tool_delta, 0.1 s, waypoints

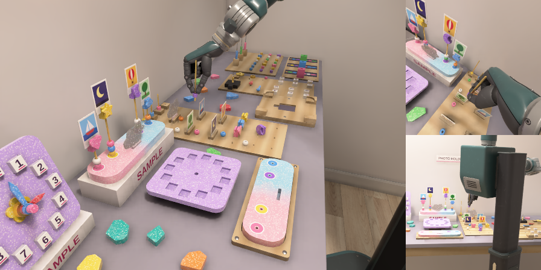R -20 293 737, -9 97 -23, -98 -5 19, 0, tips 15 38 124, 17 53 124, 6 45 63, -10 42 56, -22 42 51. Base. Camera 1255, 0 52 86, 100 -1 0

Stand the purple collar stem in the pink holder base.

R602387529502500500501t501507498i501492497m500500500r500499501l501499500 B501500500
